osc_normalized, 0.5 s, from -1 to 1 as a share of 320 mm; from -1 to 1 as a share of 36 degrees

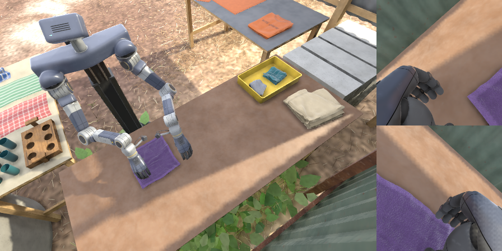R 608 -10 868, 0 0 -100, 100 6 0, 51, tips 16 16 124, 21 82 126, 4 83 125, -13 82 122, -27 85 109. L 640 222 882, 0 -2 -100, -100 1 0, 49, tips 15 -15 124, 21 -78 125, 4 -79 125, -13 -80 122, -27 -81 110. Base. Camera 1130 97 1959, -50 20 -84, 50 86 -9

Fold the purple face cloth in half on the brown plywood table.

[0.133, -0.104, -0.028, -0.002, -0.007, 0.020, 0.00, -0.001, -0.003, 0.000, 0.000, -0.008, 0.000, 0.000, -0.011, 0.000, 0.000, -0.008, 0.000, 0.000, -0.010, 0.000, 0.030, -0.164, -0.056, 0.023, -0.013, 0.030, -0.01, 0.000, 0.000, 0.000, 0.000, 0.000, 0.000, 0.000, 0.000, 0.000, 0.000, 0.000, 0.000, 0.000, 0.000, 0.000, 0.000, 0.000, 0.000]
